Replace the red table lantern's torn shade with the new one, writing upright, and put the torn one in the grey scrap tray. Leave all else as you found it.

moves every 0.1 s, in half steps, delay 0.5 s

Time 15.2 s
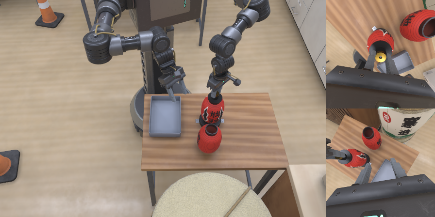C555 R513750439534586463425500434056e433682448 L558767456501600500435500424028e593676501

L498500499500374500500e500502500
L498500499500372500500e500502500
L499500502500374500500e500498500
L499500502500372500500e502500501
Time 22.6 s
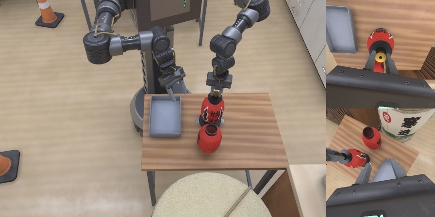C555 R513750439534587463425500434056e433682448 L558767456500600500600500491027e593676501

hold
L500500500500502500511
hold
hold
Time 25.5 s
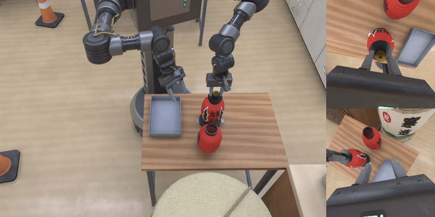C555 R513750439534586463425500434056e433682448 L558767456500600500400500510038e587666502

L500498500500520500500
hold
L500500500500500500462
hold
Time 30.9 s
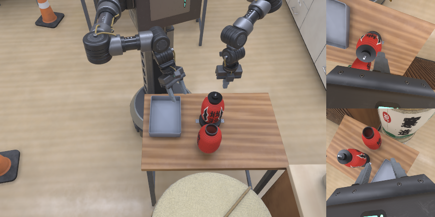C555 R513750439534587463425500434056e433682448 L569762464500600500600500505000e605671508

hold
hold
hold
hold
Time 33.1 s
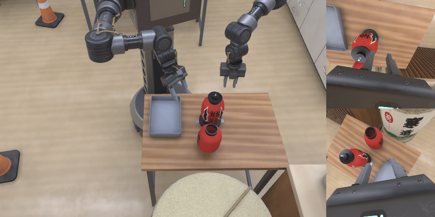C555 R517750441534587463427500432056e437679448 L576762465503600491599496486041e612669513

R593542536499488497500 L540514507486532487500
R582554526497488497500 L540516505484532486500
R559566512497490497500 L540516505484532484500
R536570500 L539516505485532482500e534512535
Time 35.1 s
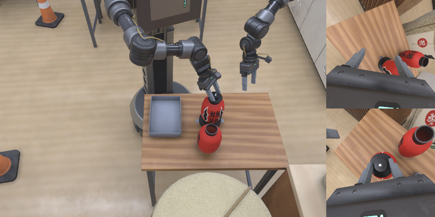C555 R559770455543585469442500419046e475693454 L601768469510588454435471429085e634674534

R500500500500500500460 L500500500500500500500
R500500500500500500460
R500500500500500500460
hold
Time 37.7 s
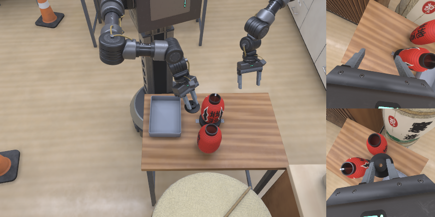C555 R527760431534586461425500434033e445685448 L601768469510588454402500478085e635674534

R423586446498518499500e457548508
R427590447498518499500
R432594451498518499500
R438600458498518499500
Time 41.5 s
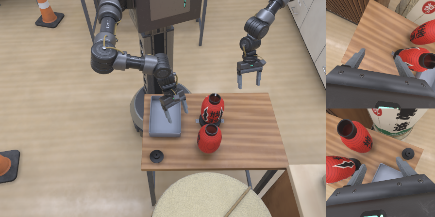C555 R515775431528587460419499441086e436695447 L601768469510588454402500478085e635674534

R601472562500480500500
R597494557501480498500
R587520543501482498500
R566550525501486498487
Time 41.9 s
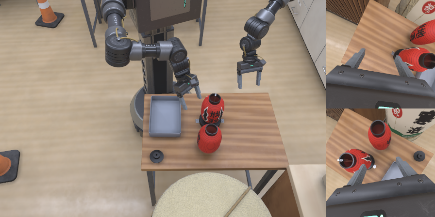C555 R532764443533588465427499431086e452687448 L601768469510588454402500478085e635674534

R544572507500490500500
R527572496
R513560492
R506536494
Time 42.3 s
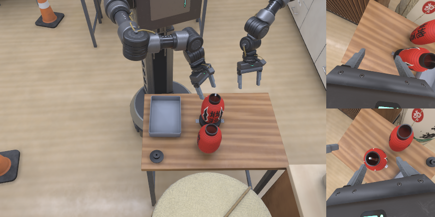C555 R550761454537588469437500423086e469683453 L601768469510588454402500478085e635674534

hold
R501504498
hold
hold
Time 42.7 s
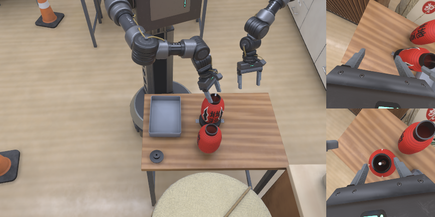C555 R559773456538588472441500419073e477693455 L601768469510588454402500478085e635674534

R500500500500500500497
hold
hold
R497498501500500500497
hold
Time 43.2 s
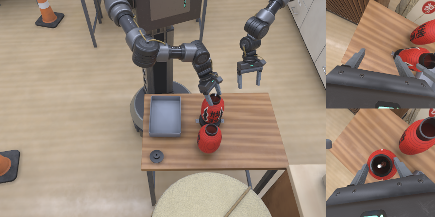C555 R559776455539588472441500419073e477696456 L601768469510588454402500478085e635674534

R500500500501500498497
hold
R500500500500500500497
hold
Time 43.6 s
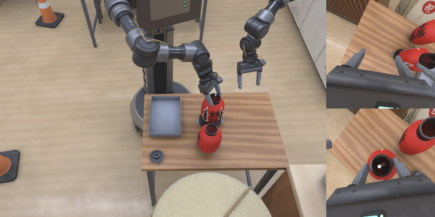C555 R559776455539588472441500419070e477696456 L601768469510588454402500478085e635674534

R500500500500500500497
R500500500
R500500500500500500497
hold
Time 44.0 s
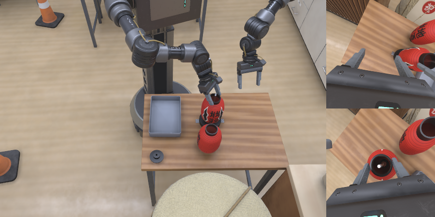C555 R559776455539588472441500419064e477696455 L601768469510588454402500478085e635674534

hold
R500494500
R498470499
R500438500
R500404500
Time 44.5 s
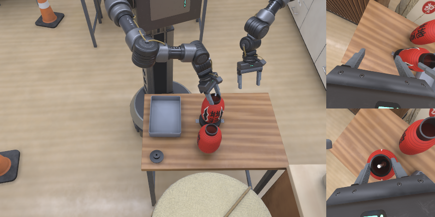C555 R559776455539588472441500419058e477696455 L601768469510588454402500478085e635674534

R499384502
R499376502500500500497e494410506
R499376502500500500496e494410511
R500374500500500500508e492406516
R500374500e492394525
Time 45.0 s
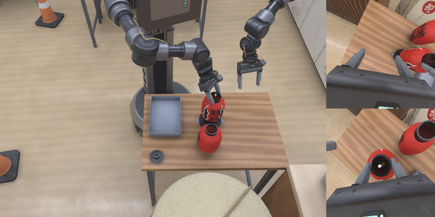C555 R559771455539588472441500419057e477693455 L601768469510588454402500478085e635674534

R500374500e490394530
R500378500e489404532
R492396499e485416531
R480420497500504500500e476428526
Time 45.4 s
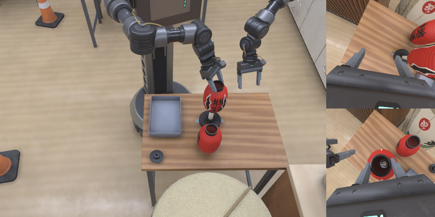C555 R559749455539588472441500419056e475677456 L601768469510588454402500478085e635674534

R451462494500508500500e456454506
R422500494500510500500e437470493 L495500496
R400534491499512502500e422490480 L478494478500504500500
R389554489501514503500e422508473 L456488455498506499500
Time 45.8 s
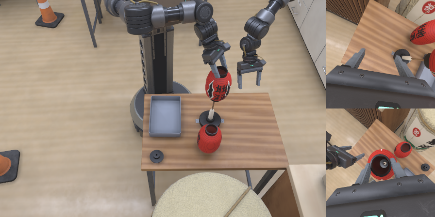C555 R559725455539588472441500419056e473658461 L601768469510588454402500478085e635674534

R391570490502514501500e426528468 L432482432498510499500
R396576489502514501500 L418480419496512499500
R401580491500514500500 L414480413496514501500
R405582493500516500500 L412480411496514501500
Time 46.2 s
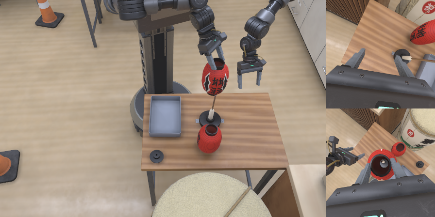C555 R554715455538588471439500421056e466648463 L601768469510588454402500478085e635674534

R411586495500516500500 L414482411496514501500
R415592494499516502500 L410488410494514500500e418502438
R420596493499514502500 L410498410494512500500
R426602494500514500500 L410506410494512500500
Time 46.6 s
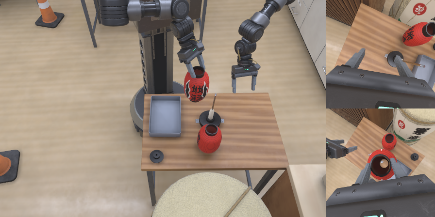C555 R534725453535588467432500427056e451651458 L592766460508588453402500483085e626673524

R439608494500514500500e473578480 L415518416494512498500
R453612496500514500500 L420528419494514500500
R473608499500510500500 L432534432494512500500
R489598501 L452532448496508501500
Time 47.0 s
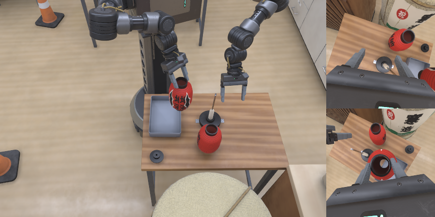C555 R514744451532588463424500435056e441661453 L574762441503586450400499493085e612674512

R500576500e497580490 L472522471
R502552501 L491508489498502499500
R501524503 L500500500
hold
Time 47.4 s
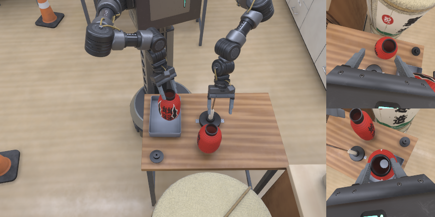C555 R502764450528588461419500442056e436676449 L557765424499585447400500501085e595679502

R501500503
hold
hold
R500500500500500500525 L502518494
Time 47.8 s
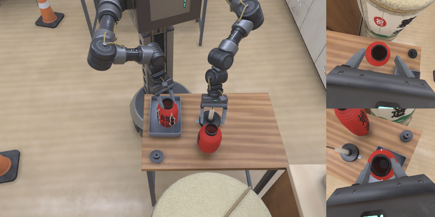C555 R500780450527588460417500444056e435691447 L550770417497584446400500505085e588685498

L502536488500500500497
L501552484
L500550483
L500542487500500500497
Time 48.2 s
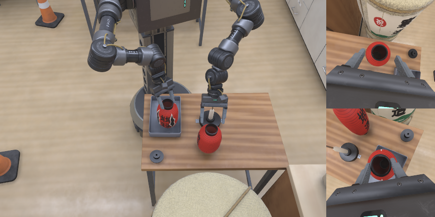C555 R500781450527588460417500444056e435693447 L550770417497584445400500505085e588684498

L498528493
L499514497500500500497
L500506500
R500500500 L502500501498500499497
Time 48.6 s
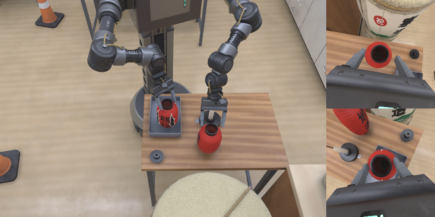C555 R500781450527588460417500444078e435693447 L551775415497584445400500505082e586689498

hold
L500500500
hold
L500500500500500500497
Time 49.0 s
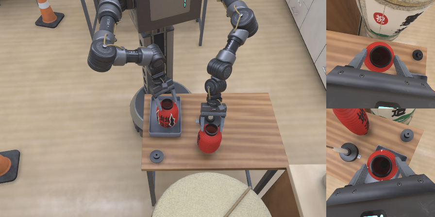C555 R500781450527588460417500444081e435693447 L550781413497584446400500505076e584694497

L500500500500500500496
L500498500500500500497
hold
L500498500500500500497
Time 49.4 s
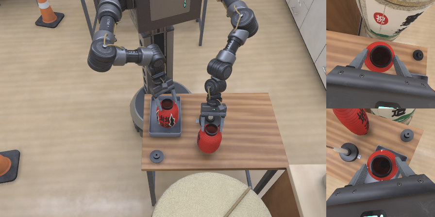C555 R500781450527588460417500444081e435693447 L551782413497583445400500505073e584694497

hold
L500500500500500500497
hold
L500500500500500500497
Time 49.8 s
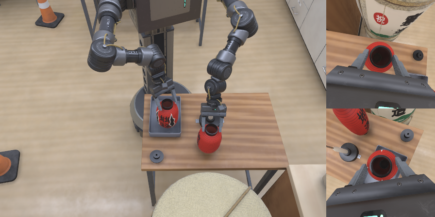C555 R500781450527588460417500444081e435693447 L551782413497583445400500505067e584695497

hold
L500500500500500500497
hold
R499486504 L499484502
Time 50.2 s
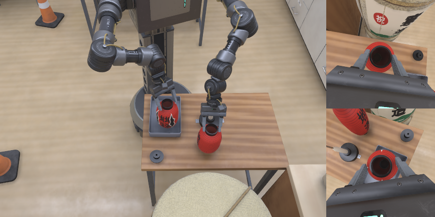C555 R500781450527588460417500444081e435693447 L551782413497583445400500505061e584694497

R495464509 L501454503
R489446507500502500500 L502418505500498500500e513436506
R484440499499504502500 L502392511e517416512
R475452474497506501500 L501378522500498500500e520408515
R465474441498510499500 L505374529500498500497e528404524
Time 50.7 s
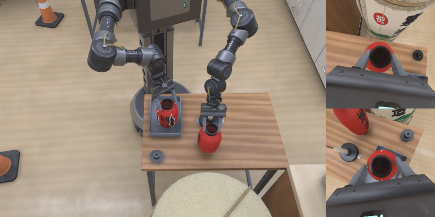C555 R500781450527588460417500444081e435693447 L551782413497583445400500505057e583694497

R457502415498512499497 L508380539500498500496
R455524402498512499500 L508384545502498501508
R458540401498512499500 L509386554
R463552405496512499497 L512388563502498501508
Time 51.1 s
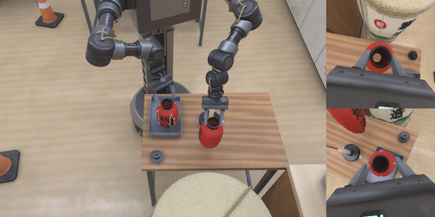C555 R498771450526588460416500445081e434685447 L551766414498583445400500505056e586685498

R469562411497512497500 L516396575500498500500
R474572417496512499497e484550505 L516406584
R479580421496512499500e497554503 L517418591
R484586429496512499497e510556501 L517432597
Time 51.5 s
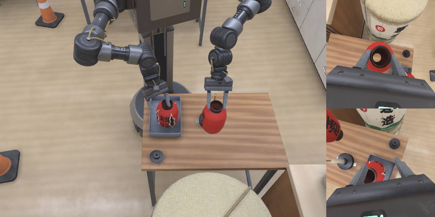C555 R491772435524587457413499451078e422685449 L552743422498583445400500503055e591667503

R490594437497512497500e518564502 L521452594503498499500
R495596447497512497497e525564502 L516472582
R500590458496510499500e531560502 L510488556
R502580469496510499497 L505498529500500500500
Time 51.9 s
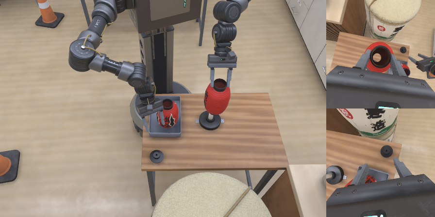C555 R485784418520586454409499459072e414695450 L555724436499583444400500502055e599652512

R505554480
R504528493498504499497
hold
R501500504498500499497
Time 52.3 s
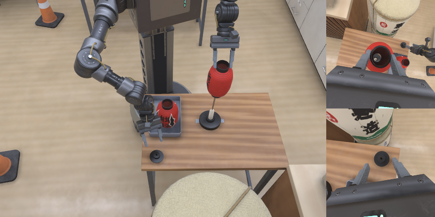C555 R483802406518585451406500466066e417706450 L558715453500583445400501502055e606643523

hold
hold
L498526499
L498558499e499526478
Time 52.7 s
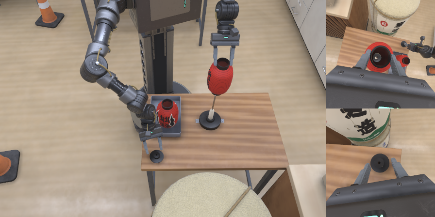C555 R483811402516585449405500470060e422714451 L558715455500583445400500502055e608642525

L498592499e501548466
L501606498e502560463
L500618500
L502620501
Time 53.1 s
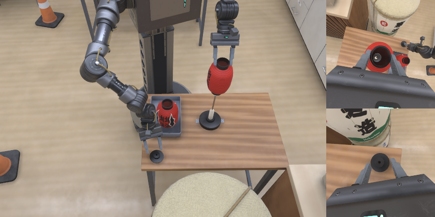C555 R483811403516584449405500469057e422714451 L558715455500583445400500502055e608642525

L499620502
R500500500 L499616502
L499612502e499582472
L500604500e501576479
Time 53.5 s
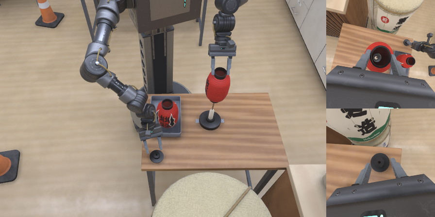C555 R483811403516584449405500469057e422714451 L558730455500583445400501502055e608650520

L499586502e501564485
L501562503e501552490
L501532503e501526496
hold
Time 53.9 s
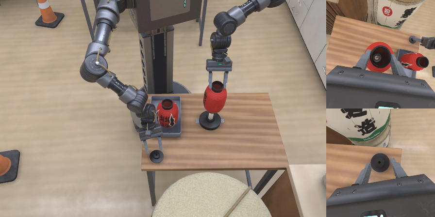C555 R483811403516584449405500469057e422714451 L558753455500583445400500502055e609666512

L500500500
hold
hold
hold
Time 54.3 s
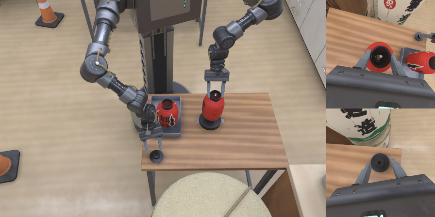C555 R483811402516584449405500469057e422714451 L558771455500583445400500502055e609679509

R509514499 L500502500
R514530496502498501497 L500506500
R515546493 L500512500
R510546489500498500500 L500514500
R507540492
R502528494500498500497 L499504502
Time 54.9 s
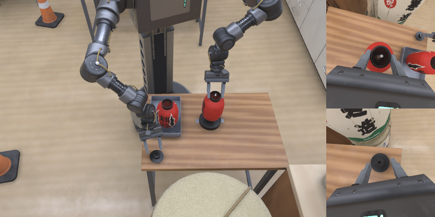C555 R483811402516584449405500469057e422714451 L558772455500583445400500502055e609680509

R501514498
R501504498500500500497
hold
R500500500500500500497
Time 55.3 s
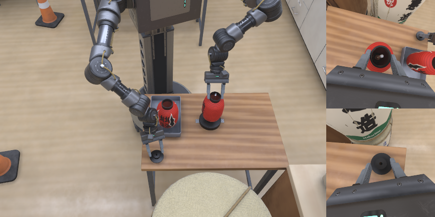C555 R485817401516585450405500469054e426719451 L558773455500583445400500502055e609682509

hold
R500500500500500500497 L500506500
R500500500 L500514500
R500500500500500500497 L500518500500500500525
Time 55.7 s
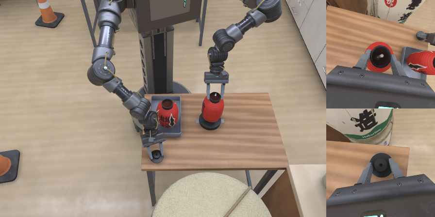C555 R486822400517585450405500468048e428722452 L558774455500583445400501502055e609682508

hold
R500500500500500500497
hold
R500500500500500500497
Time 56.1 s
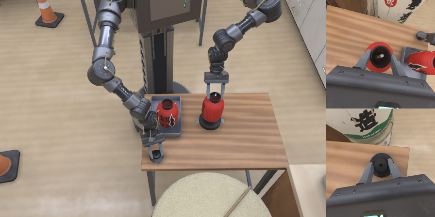C555 R486822400517585450405500468042e428722452 L558774455500583445400500502055e609683508

hold
R501484503500500500497 L501484504
R505456504500496500500 L500456513
R518426510500492500500 L507434522501496503500
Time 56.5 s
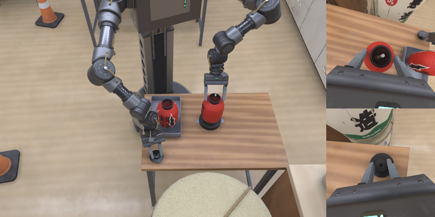C555 R486822400517585450405500468036e428722452 L558776455500583445400501501081e609684508

R532404524502488501496e493434485 L521424526503492503500
R548398538502484501508e501432485 L549440536506484506500
R561398544502482501500e509432486 L579464546509478511500
R568404549502482501500e521438488 L603490557512470515500
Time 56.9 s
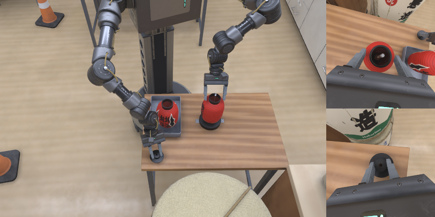C555 R486821400517585450405500468033e428721452 L558776455500583445400500502080e609684508

R572410550501482503500 L610508561514468515500
R575412553501482503500 L608516567512468515500e581506583
R574414555502482501500 L605524570512468515500e579512589
R575416558502482501500 L602528573511468512497
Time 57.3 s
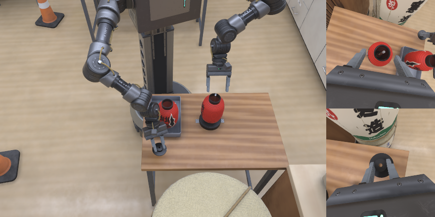C555 R491805404520585452408500461033e426710450 L561763459500584446400498497080e613674513

R577420558502482501500 L599532574513468513500
R581422560500482500500 L598534578511466510496
R581426560500482500500 L595536579511466510497
R582426562500482500500 L592538583511466510500e545524596
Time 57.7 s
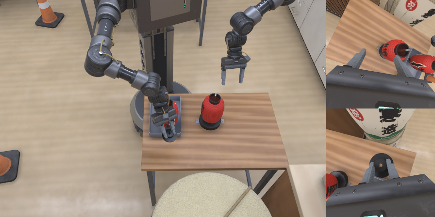C555 R504788414525586455413500450033e431699448 L581763471502588453403489476080e629673527

R584430563500482500500 L589540586511466510497
R585434565500482500500 L584540586510466508500
R587438566500482500500e576452520 L581542589510466508497e529546601
R591446567501482498500e576456524 L577546594510466508500
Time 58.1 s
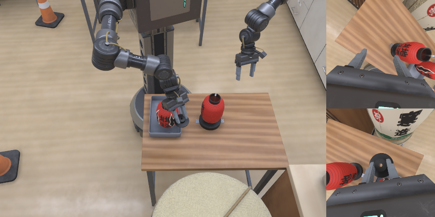C555 R519772425530586459420500440033e440689447 L600769485503592460412484456076e642677545

R594458571501482498500 L574546598510464508497
R589480567499482497500 L569546600511464506500
R576508556498484499500 L563546600511464506497
R554534540498486499500 L558548602509464503500
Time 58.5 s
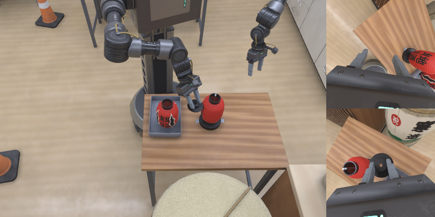C555 R534759437535586462427500431033e453681449 L617776501506594468425482436071e650683564

R528548522501490498500 L553548605509466503497
R509542510501494498500 L545548609509466503500
R501524503 L539548613509464503497
L530546614508464501500
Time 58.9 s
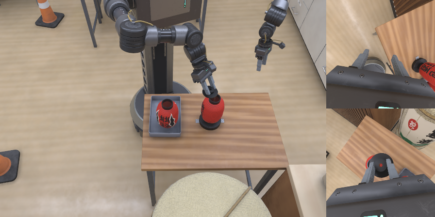C555 R552751450540586467436500423033e468674454 L632785519507597475443484419065e654690584

L525546617508464501500
L518548618508464501500
L510546618509464499500
L499544618509464499500e484496554
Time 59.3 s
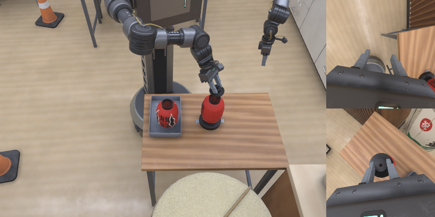C555 R559758455542585469442500419033e475680456 L642794539509598484463488408059e653695601

L491542618509464499500e485490550
L488538608507468498500e487488538
L486532590505474498500e490490528
L488520559503482497500e495492515
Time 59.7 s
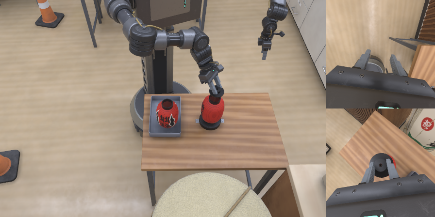C555 R559759455543585470442500419033e475681456 L647802558511599490484492402056e650698616

L492508529
hold
hold
hold
